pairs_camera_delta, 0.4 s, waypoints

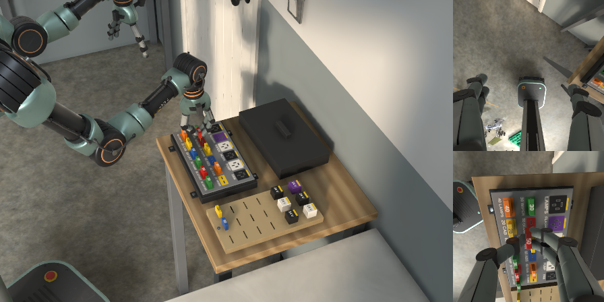R -81 -61 1714, 7 68 73, 92 -32 21, 2, tips 0 -10 144, 12 9 146, -12 9 146. L -306 -337 1808, -1 70 71, 75 47 -46, 126, tips 0 75 145, 12 -74 147, -12 -74 147. Base. Camera 1243, 1 -70 -71

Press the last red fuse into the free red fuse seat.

R: position x=-2 y=+6 z=+12 rotation rx=+0.3 ry=+0.1 rz=+0.0 grip=-2 thumb thumb_x=+0 thumb_y=+39 thumb_z=-30 index index_x=+0 index_y=-32 index_z=-20 middle middle_x=+0 middle_y=-33 middle_z=-21 | L: position x=+0 y=+0 z=-1 rotation rx=+0.0 ry=+0.0 rz=+0.0 | base forward=+0 left=+0 turn_left=+0.0
